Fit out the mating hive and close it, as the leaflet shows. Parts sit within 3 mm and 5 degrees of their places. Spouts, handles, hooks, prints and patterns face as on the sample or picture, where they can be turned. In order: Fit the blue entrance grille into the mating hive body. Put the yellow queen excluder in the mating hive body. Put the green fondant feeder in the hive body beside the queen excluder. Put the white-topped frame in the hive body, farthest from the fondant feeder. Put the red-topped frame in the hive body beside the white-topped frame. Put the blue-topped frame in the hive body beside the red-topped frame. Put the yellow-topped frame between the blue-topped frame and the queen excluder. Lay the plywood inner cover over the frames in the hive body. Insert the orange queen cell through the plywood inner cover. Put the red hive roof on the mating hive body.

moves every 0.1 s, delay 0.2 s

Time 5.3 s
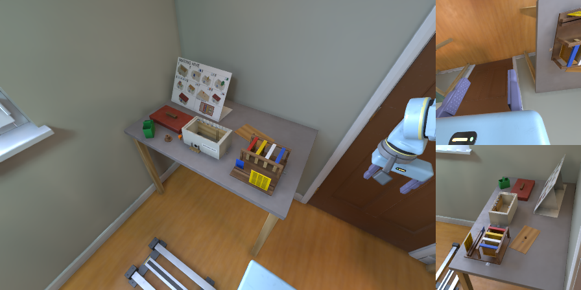C545 R604606325501600500415500553072e569522259

hold
B500502500
B500509500
B500518500
B500527500
B500536500
B499543500
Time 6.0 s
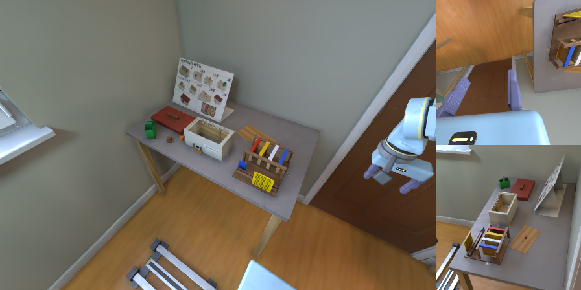C545 R604606325500600501415500553072e570522258

B499549500
B500556500
B500560501
B500564501
B500566500
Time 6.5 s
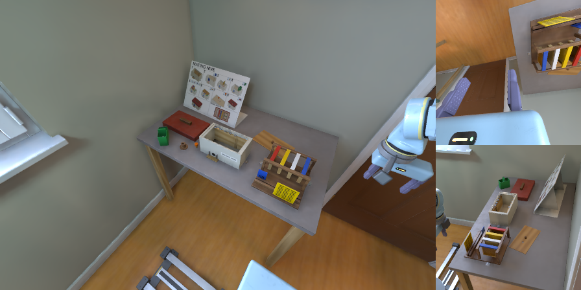C545 R604606325500600500415500553072e572522257

B499567500
B499567500
B500565500
B500563500
B500560501
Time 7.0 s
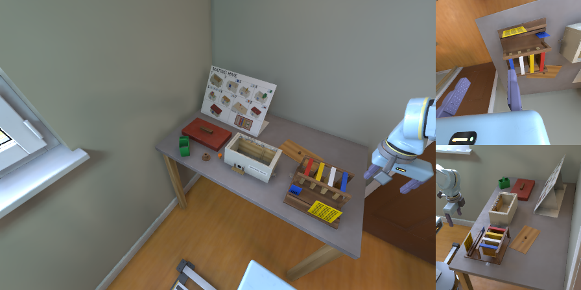C545 R604606325501600500415500553072e572522257

B500554501
B499549500
B499543500
B500534500
B500527500
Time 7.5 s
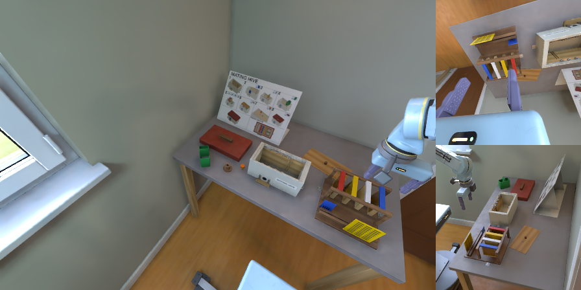C545 R605606325501600500415500553072e571521258

B500518500
B500509500
hold
hold
hold
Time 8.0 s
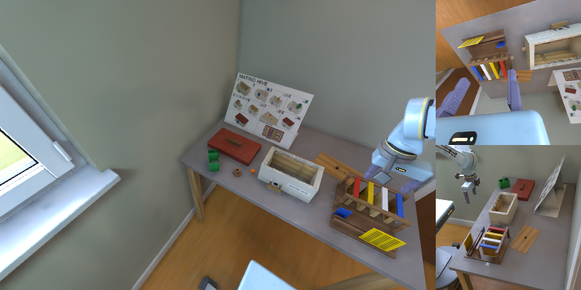C545 R604606325501600500415500553072e569522259

hold
hold
R500503500
R500510500e500509500
R500518500e500518500
R500523500e500522501
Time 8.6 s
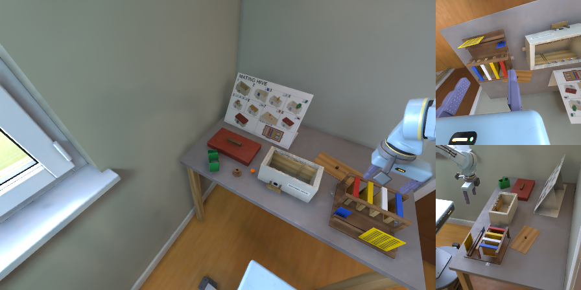C545 R604607325501600501415500553072e569521259

R500525500e501521501
R500523500e501521501
R500517500e499520499
R500510500e498516497
R500503500
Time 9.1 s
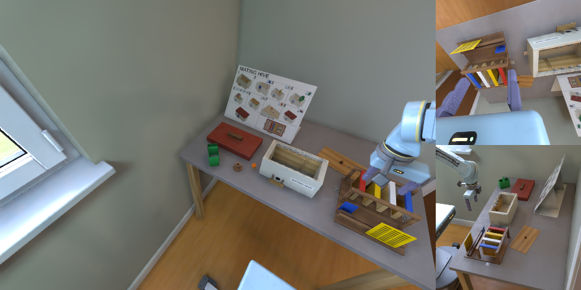C545 R604608325501600500415500553072e569521260

hold
hold
hold
R500502500500500500481
R502512501501500499500
R505524502502500498500
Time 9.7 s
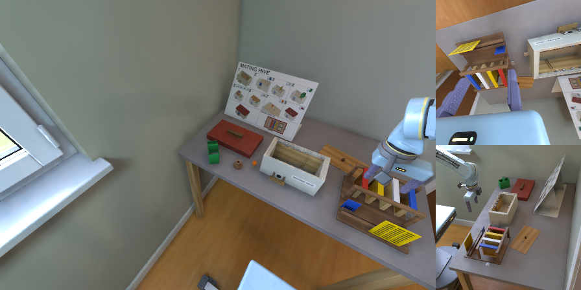C545 R604606325501600500415500553072e569522259

R507538503504499498500
R509546504505499497500
R509548504505499497500
R509545504505499497500
R507534503504499498500
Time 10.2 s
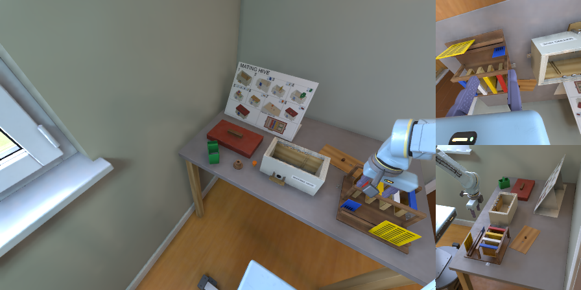C545 R607621327504600506415500552053e573524265

R504524502503500498500
R503514501
R501507501
R501503501
hold
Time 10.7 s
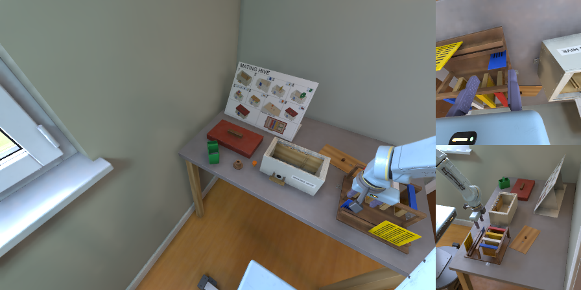C545 R610638328507599512414500551053e578528273

hold
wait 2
R501508499501500500500
R501516499501499499500
R501519499
R501517499
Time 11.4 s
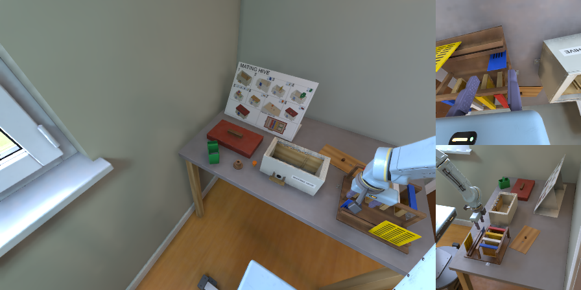C545 R611640328507599513414500551053e579529275

R502514499
R501512500
R500509500501500500500
R501506500
hold
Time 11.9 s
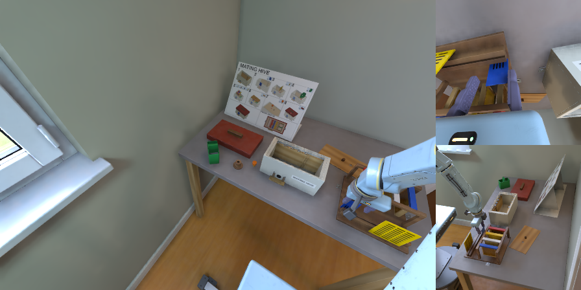C545 R612648328508599513414500550053e582533280

hold
R499500500500500500483
hold
hold
hold
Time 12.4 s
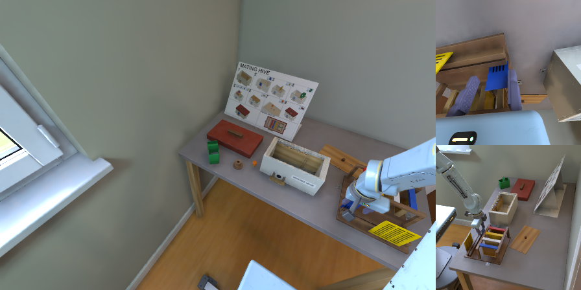C545 R612650328508599514414500550053e583533280

R500500500500500500492
hold
hold
R500489500500500500504
R498478500
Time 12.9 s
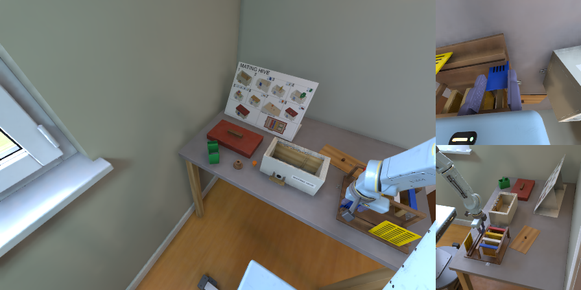C545 R612650328508599514414500550039e583533280

R489475504501501499500
R479479510
R466488515501500499500
R457496518501500500500
R452500520501501500500
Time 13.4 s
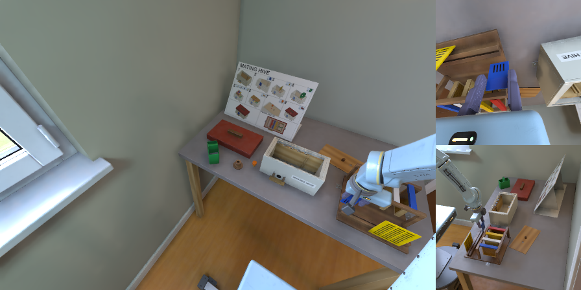C545 R607641330509599514414500551039e577529275

R451501520502501499500
R451501521
R453500520501500500500
R454501522502500500500
R455502524502501499500
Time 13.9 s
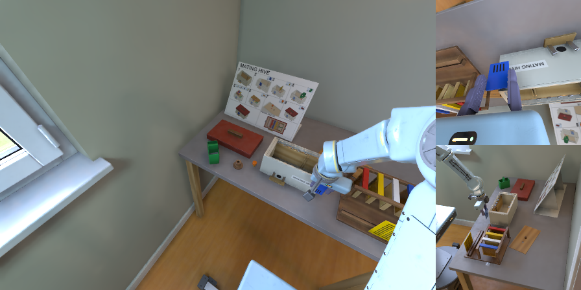C545 R582640340510598517415500552039e562529279

R461503528
R469503530500500500500
R480504525
R489503518
R494502512
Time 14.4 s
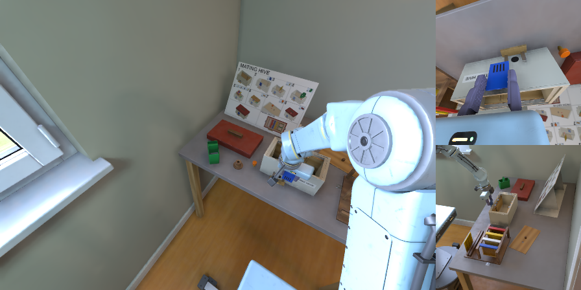C545 R560641354511598519415500553039e550533287

R497501507
hold
hold
hold
R500500500
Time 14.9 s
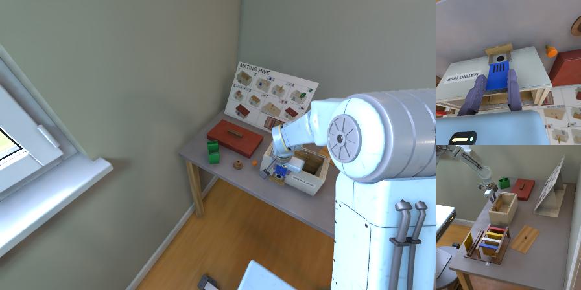C545 R556642360511598519415499552039e548536291

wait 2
R501501501
R502501503
R502502503
R501503502
R501504502
R501504501
R500504500
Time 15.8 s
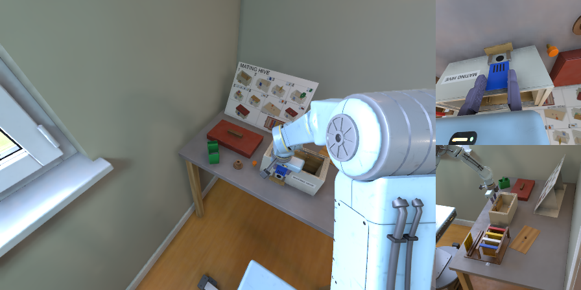C545 R557643361511598519415499552039e548536292

R500504500
R500503500
hold
hold
hold
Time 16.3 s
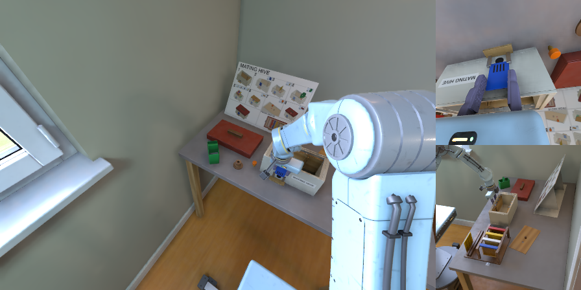C545 R557645361511598519415499552039e548537294

R500506500499500500500
R500512500
R500513501
R500510500
R500507500
R500505500500500500510
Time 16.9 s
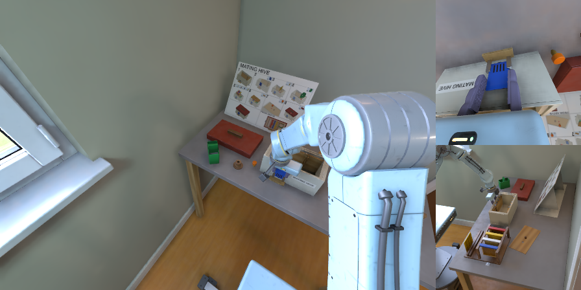C545 R557649361511598518415500552039e548539296

R500504500
hold
hold
hold
hold
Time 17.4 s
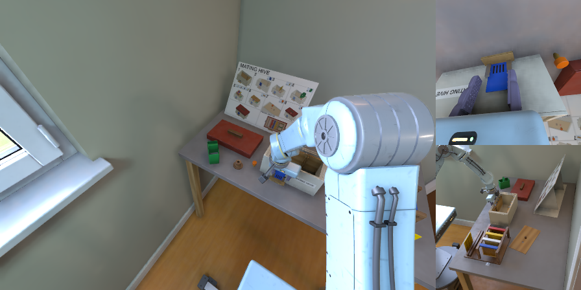C545 R557651361511598518415500553049e548540297

R496495495
R493488491
R497475491
R505465494499499500470
R515465489499496500500
R523473483498492499500
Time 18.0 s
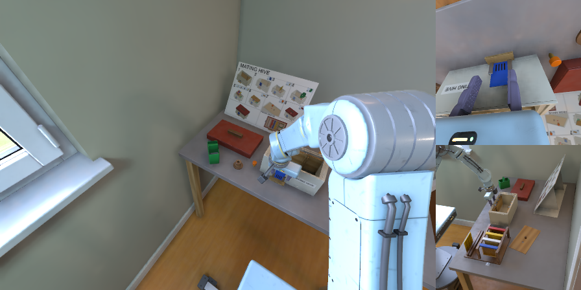C545 R555645358511598518415500553049e547537292

R530484479496484499500
R532493476495477498500
R538497473495475498500
R541498470495476499500
R542499469495477499500
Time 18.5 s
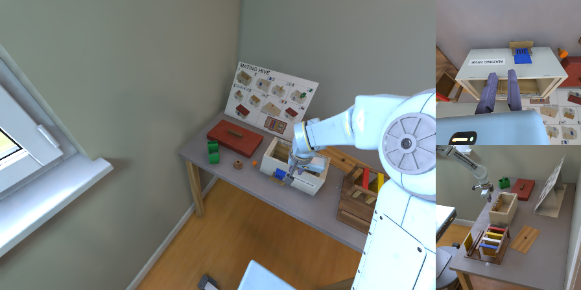C545 R568633349509598515405504532019e557529280

R543499468496477499500
R542499469496477499500
R543500469496477499500
R543499469496477500500
R543498469496477500500
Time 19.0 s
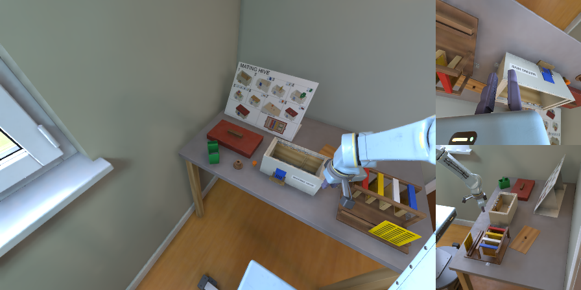C545 R591632332506599510401507488019e570526271

R543499469496477500500
R542499469497476500500
R544499469497476501500
R543499469497477501500
R541500471497478501500
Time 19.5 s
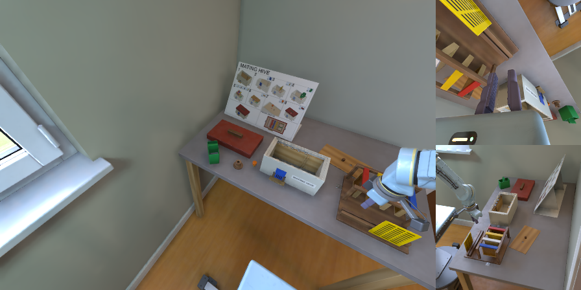C545 R615632315503600505416505447019e581525262

R536499474497480501500
R527499480498484501500
R519499486499489500500
R511500492499494500500
R506500496499497500500
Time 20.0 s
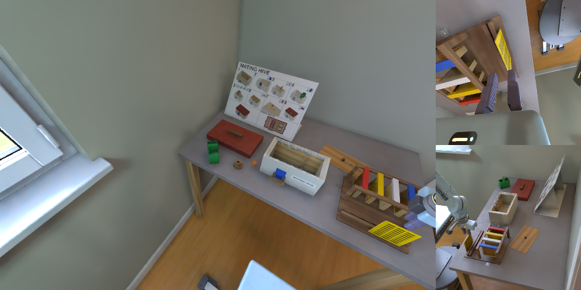C545 R635631301500600500441500419019e592527257

R503500498
hold
hold
hold
hold
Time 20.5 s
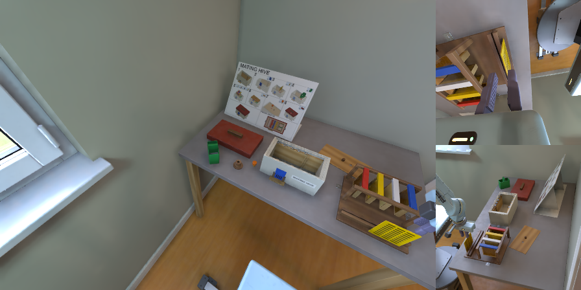C545 R639631299500600499446499416019e593527256

R495508504
R490515508
R492517508500499500500
R496516505
R498516503
R500514502
